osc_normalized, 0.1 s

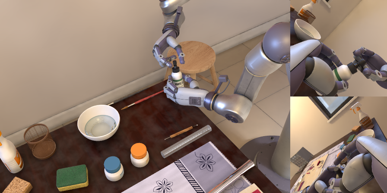R 587 129 185, -53 81 -24, 84 54 -2, 13, tips 16 26 136, 25 75 138, 5 37 99, -11 31 88. L 578 147 129, 39 -91 -15, -92 -40 0, 30, tips 17 -27 137, 24 -74 138, 6 -73 137, -14 -73 134. Camera 531 990 901, 14 -69 -71, -99 -12 -7

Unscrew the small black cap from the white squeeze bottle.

[0.001, -0.005, 0.002, 0.000, 0.000, 0.000, 0.88, 0.000, -0.019, 0.013, 0.006, 0.031, 0.012, 0.000, 0.000, 0.012, 0.000, 0.006, 0.019, 0.000, 0.000, 0.000, 0.000, 0.000, 0.000, 0.72, 0.000, 0.000, 0.000, 0.000, 0.000, 0.000, 0.000, 0.000, 0.000, 0.000, 0.000, 0.000]
